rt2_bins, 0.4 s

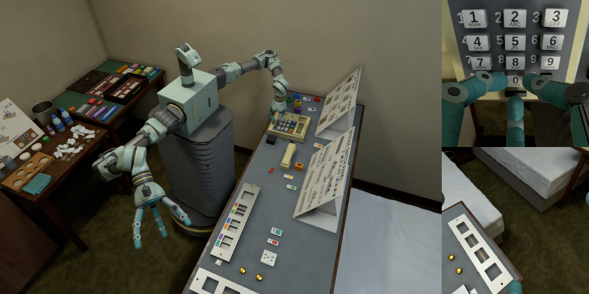R 485 -683 437, 76 -43 -49, -64 -63 -44, 142, tips 0 -82 147, 71 41 147, -71 41 147. L 374 341 62, 0 0 -100, 63 -78 0, 19, tips 0 17 147, 15 -9 147, -15 -9 147. Base. Camera 876 -893 1182, -42 56 -71, 83 56 -6

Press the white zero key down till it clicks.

0 128 128 128 128 128 128 0 128 128 128 128 128 128 128 128 128 130 128 127 128 128 128 251 128 121 128 123 131 128 133 131 128 128 128 128
